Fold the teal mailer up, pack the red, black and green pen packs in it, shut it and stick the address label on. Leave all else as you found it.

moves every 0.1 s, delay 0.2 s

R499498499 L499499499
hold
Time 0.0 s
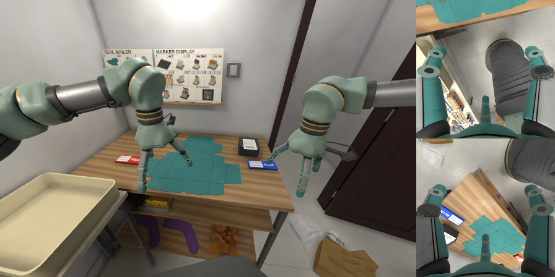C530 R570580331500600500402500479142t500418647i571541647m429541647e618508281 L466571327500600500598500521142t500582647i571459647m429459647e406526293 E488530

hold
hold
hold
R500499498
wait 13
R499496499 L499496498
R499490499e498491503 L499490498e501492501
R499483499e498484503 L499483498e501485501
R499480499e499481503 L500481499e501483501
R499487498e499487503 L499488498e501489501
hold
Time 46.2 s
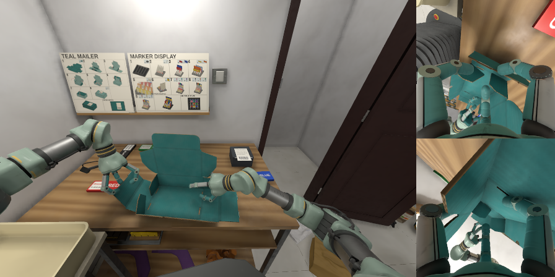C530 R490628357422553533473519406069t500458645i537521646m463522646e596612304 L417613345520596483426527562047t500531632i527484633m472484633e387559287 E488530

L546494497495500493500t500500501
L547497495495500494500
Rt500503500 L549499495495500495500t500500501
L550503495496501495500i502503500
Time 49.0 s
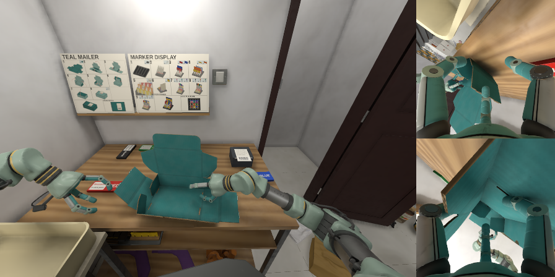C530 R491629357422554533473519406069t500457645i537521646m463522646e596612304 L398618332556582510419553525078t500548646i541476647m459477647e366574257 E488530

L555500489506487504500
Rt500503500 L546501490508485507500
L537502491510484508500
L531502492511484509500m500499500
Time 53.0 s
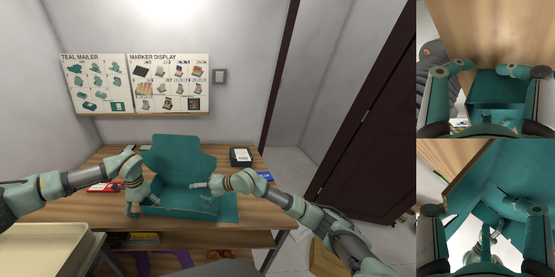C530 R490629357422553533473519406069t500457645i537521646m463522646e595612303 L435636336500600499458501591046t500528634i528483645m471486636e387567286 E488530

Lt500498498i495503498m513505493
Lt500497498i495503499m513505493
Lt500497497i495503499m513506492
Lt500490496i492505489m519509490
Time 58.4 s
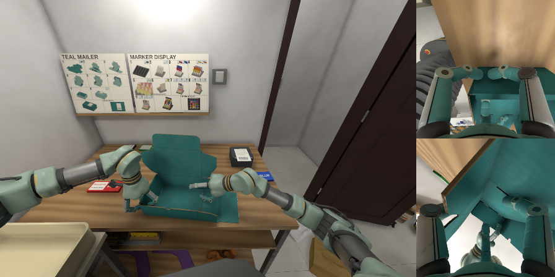C530 R490629357422554533473518405069t500457645i537521646m463522646e596612303 L434632336500600500458500591021t500513632i511493632m475485632e386563286 E488530

Ri527506498 L518489529t500497500m504502496
L518503527m504502498
L512511518
L506513508
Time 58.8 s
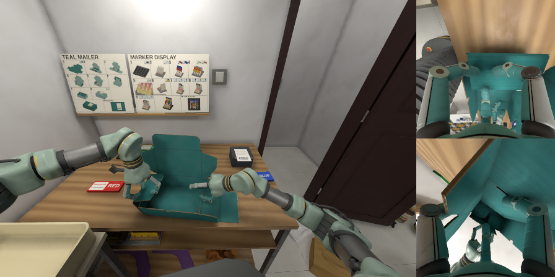C530 R490629357422554533473519406069t500458645i537521646m463522646e596612304 L438618343500600499458501591034t500520633i517490633m470483634e391556291 E488530

L501512502m501501500
L499512500m500502501
Rt500503500 L498513500t500501500m502503502
Li501500501m509507502
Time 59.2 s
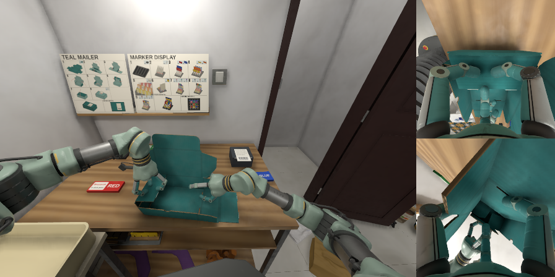C530 R490629357422553533473519406069t500458645i537521646m463522646e595612304 L441620347501600500458501591030t500519632i517490632m474483631e396558294 E488530

hold
Ri527506497 Li500501501m504503502
Lt500495498i491506495m505504497
Lt500488494i484510489m511507492
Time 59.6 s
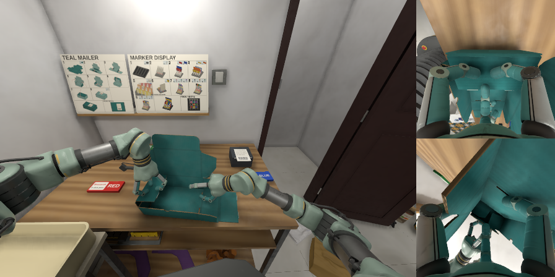C530 R490629357422553533473519406069t500457645i537521646m463522646e595612304 L441621348501600500458500591024t500518631i516490631m480488631e396558295 E488530

L497507496499496503500t500491495i487508491m510506492
L496501491499489506500t500501501i499501499m503502499
Rt500503499 L495497488498484509500t500515507i515492507m490494507
L494495488498481511500t500518508i519490508m487492508
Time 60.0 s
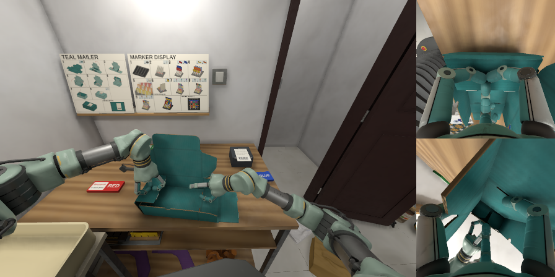C530 R490629357422554533473518405069t500457645i536521645m463522646e596612303 L441623348499600500457500590003t500510626i505496624m489494625e396559294 E488530

Ri528507498 L494494488498480511500t500515506i515492507m488492507
L493495488497480511500t500517503i513493503m484490505
L493494488497479508500t500508501i506497501m489493504
L494492487498478504500t500507503i509495505m485490508
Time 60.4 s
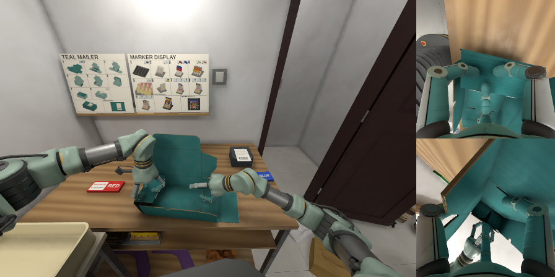C530 R490629357422553533473519406069t500457645i536521646m463522646e596612303 L438621344487599496438495578032t500525633i520488632m480489630e398556295 E488530

L495491487500478500500t500502504i508495508m485490510
L495491487500478498500t500506508i509495509m485490511
L496493487501478497500t500505507i506496507m488491509
L496496486501478496500t500509509i507496507m488491508
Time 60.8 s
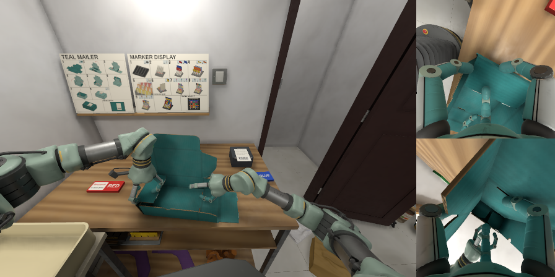C530 R490629357422553533473518405069t500457645i536521646m463522646e596612303 L436618339483598490419492558057t500535636i530483637m465481638e397554295 E488530

L497501488504481494500t500504505i504498505m494495506
L497504491509487490500t500505503i504498503m495496503
L497508494513493487500m499500501
L497509496516497486500t500503500m501502500
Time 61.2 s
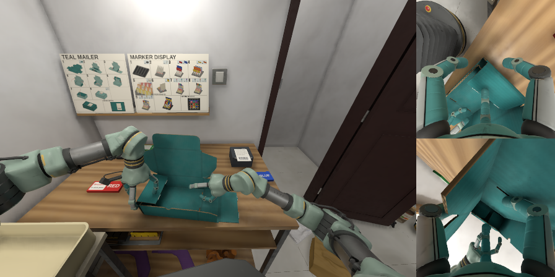C530 R490629357422553533473519406069t500457645i536521646m463522646e596612304 L435616334492599489406496534081t500544646i539478646m452471648e391556290 E488530

L497509497516498485500m503504499
L498508497517498485500m504504499
L499508499516498485500m497499498
L502507503515499486500m504502498
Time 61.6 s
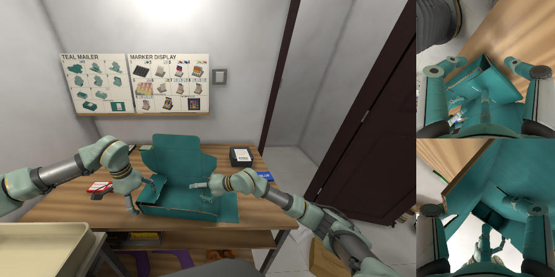C530 R490629357422554533473519405069t500457645i536521646m463522646e596612304 L435619333510599508404507528083t500547646i540477647m452472649e380567279 E488530

L504504509513501487500t500497500i498501500m507504498
Rt500504500i528507498 L506501514511503489500
L506499513508503492500t500495500i494503500m503501500
L504499508t500486497i483510496m512507498
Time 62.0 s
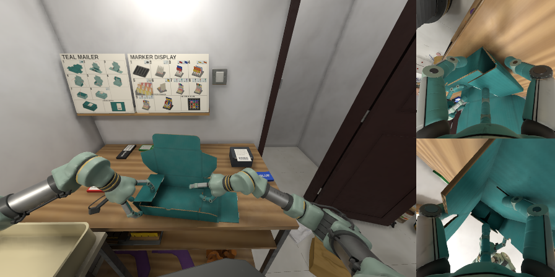C530 R490629357422554533473519406069t500457645i536521646m463522646e596612304 L435622335527592527406519529080t500547646i540477647m456475647e373577268 E488530

Lt500500501i499500500m502501500
Lt500503500
Lt500508501i507495501
Lt500504500i505497501m497499501
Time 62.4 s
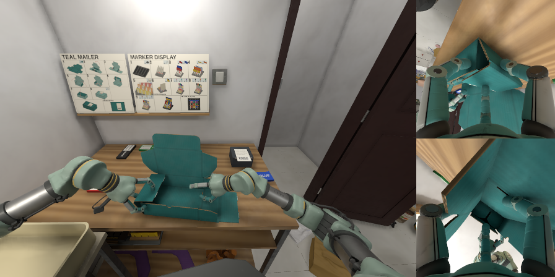C530 R490629357422554533473519406069t500457645i537521646m463522646e596612304 L437622339534588533409523533061t500538645i532482646m465480646e372580266 E488530

Lt500501500i503498500
L501500500
Rt500503499 Li500499500m499499500
L502501500i498500500
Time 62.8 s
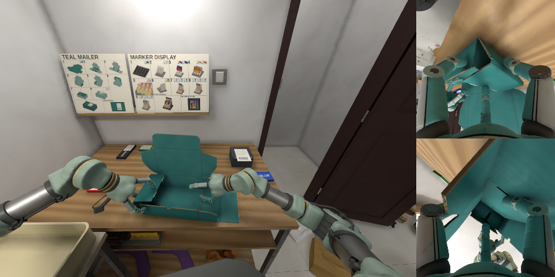C530 R490629357422554533473519406069t500458646i537521646m463522646e596612304 L437621339534588533409523533075t500545646i541477647m461478647e372580266 E488530

Lm500499500
Li497501500
Li497501500m501500500
Li496501500
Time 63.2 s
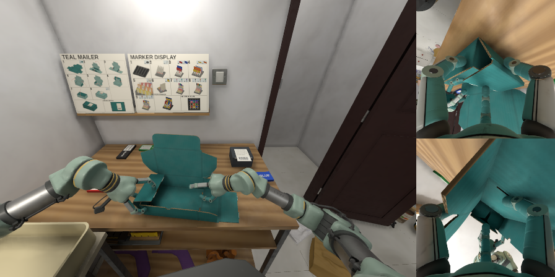C530 R490629357422554533473519406069t500457645i537521646m463522646e596612304 L437622339534588533409523533076t500545646i541476647m460477647e373581266 E488530

L501500501i499500500
L504504501496504502500t500494499i492504499m508505499
L508508501493508505500t500485497i481511495m519511495
L509511501491510509500t500475493i469518489m530518489
L508510500493509513500t500474492i468518487m530517487
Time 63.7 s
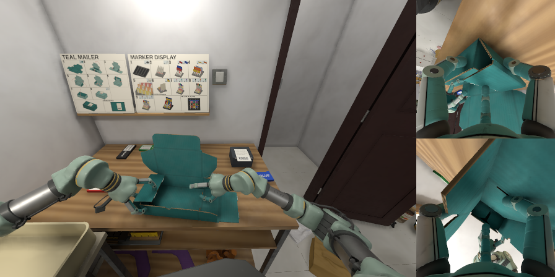C530 R490629357422554533473519406069t500457645i537521646m463522646e596612304 L438623339534589529409523535070t500543646i539478646m464479646e373580267 E488530

L507512498494508516500t500482495i477513492m522512492
L506513498494507518500t500485492i480512492m514509492
Ri527507498 L507516498494507518500t500485492
L506512500495508517500t500486488i485510480m506505483
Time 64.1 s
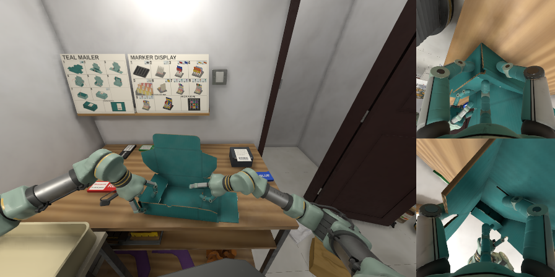C530 R490629357422553533473519406069t500457645i537521646m463522646e596612304 L440626338522596518411512544034t500529643i523486642m483489640e378576276 E488530

L503512499495511513500t500480479i480513474m510507482
Rt500504500 L498512499494515508500i484513479m506505488
L495510499493518505500t500480481i485514483m503504497
L495508499493519504500t500482485i488516487m500501502
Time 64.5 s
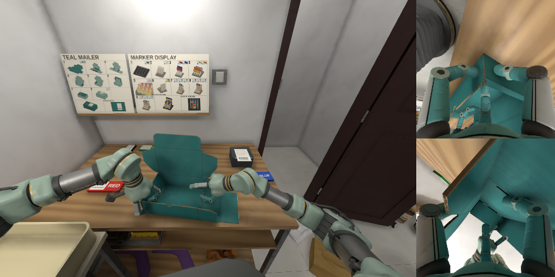C530 R490629357422554533473519406069t500457645i537521646m463522646e596612304 L439630337504599509416499554019t500523635i515487632m493495625e385571284 E488530

L497507499495519503500t500485489i490514490m500501502
L497507501497520502500t500489494i494512494
Rt500504499 L498507502498521501500t500495499i499508499m498501501
L499509503499521501500t500499501i506506503m494499503
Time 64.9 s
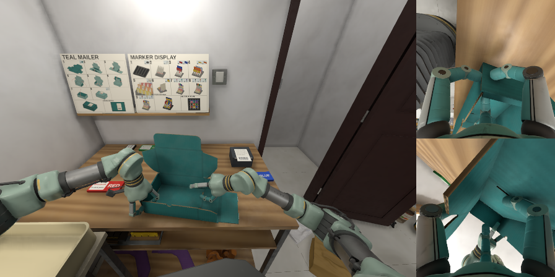C530 R490629357422554533473519406069t500457646i537521646m463522646e596612304 L436633336501600501430500572013t500517628i511491627m491494627e387568286 E488530

Ri526507498 L499510504500521501500t500501502i510504504m493498503
L498510504500520500500t500497500i510505505m496498502
L498508504500514500500t500492496i504509501m506504495
Lt500487492i493512494m515509488
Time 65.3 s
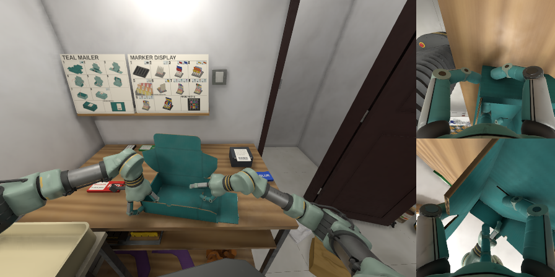C530 R490629357422554533473519406069t500457645i537521646m463522646e596612304 L436634337500600500451500587018t500519629i509488626m484492630e387567287 E488530

Lt500492496i484506488m515509489
Lt500489497i483505490m516510490
Lt500489497m516511490
R499514497501500501500 Lt500489497i488502492m517511489
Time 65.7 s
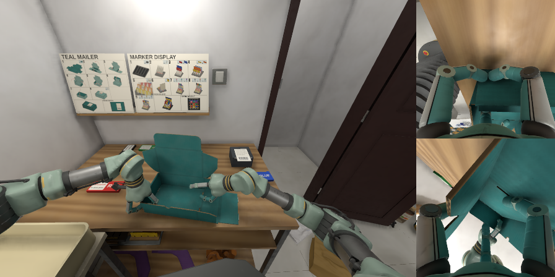C530 R491629357422554533473518406069t500458645i537522646m463522646e596612303 L435636337500600500459500591009t500514627i509500624m487493628e387567287 E488530

Lt500488495i486503489m519512487
Lt500489495i486503487
hold
L502502498499501499500t500490496i485503485m519513487
Ri526506498 L501503499498502493500i485503483m518513487
